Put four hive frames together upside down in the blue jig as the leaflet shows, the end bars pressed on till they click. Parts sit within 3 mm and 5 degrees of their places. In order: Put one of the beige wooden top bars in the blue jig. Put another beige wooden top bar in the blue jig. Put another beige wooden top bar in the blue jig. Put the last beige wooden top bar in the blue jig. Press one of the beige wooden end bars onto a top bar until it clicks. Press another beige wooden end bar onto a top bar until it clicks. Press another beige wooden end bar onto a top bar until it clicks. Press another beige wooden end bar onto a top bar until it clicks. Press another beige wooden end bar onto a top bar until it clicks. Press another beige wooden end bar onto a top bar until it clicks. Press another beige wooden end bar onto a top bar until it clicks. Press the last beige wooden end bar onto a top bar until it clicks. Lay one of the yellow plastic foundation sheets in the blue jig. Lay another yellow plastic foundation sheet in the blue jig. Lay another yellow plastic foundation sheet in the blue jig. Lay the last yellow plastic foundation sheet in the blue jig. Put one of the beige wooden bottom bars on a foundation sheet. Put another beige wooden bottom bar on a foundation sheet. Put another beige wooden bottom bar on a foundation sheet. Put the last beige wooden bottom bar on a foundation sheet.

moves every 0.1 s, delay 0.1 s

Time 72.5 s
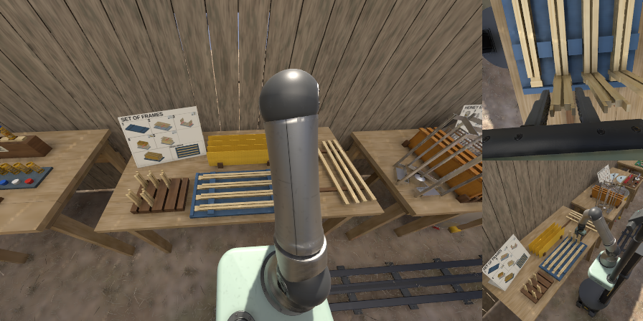C550 R558668354500600500493500600042e521537313

hold
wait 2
R500494500
R500485500
R499472501
R496462501e492485471
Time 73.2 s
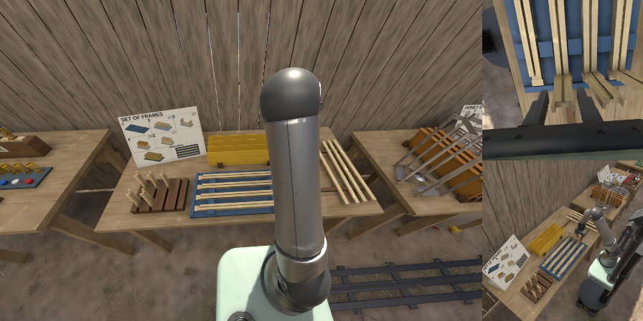C550 R558665353500600500493500600042e521536310

R482462501
R466468502
R455479503
R449489503
R447496503
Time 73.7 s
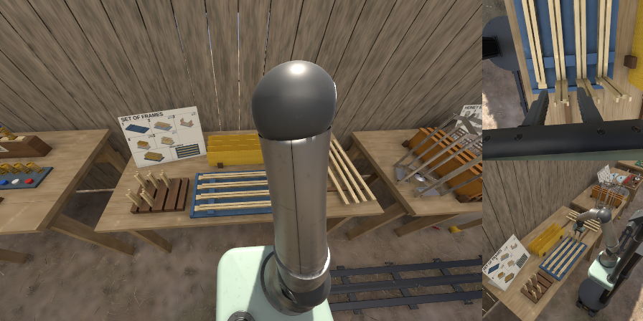C550 R545647354500600501493499600042e516528293

R446499503
R447500504
R447500504
R446500504
R446500503e475508495
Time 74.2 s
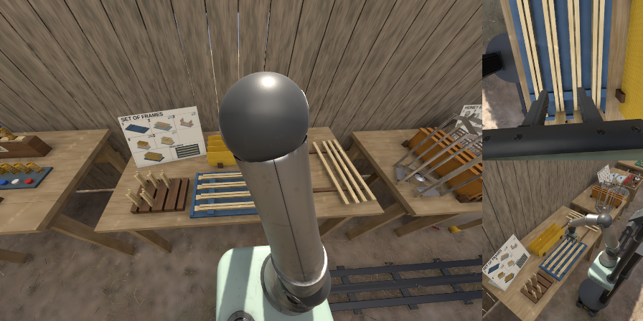C550 R515646356500600500493500600042e506529287

R446500503
R446500504
R447500504
R447501504
R446501503
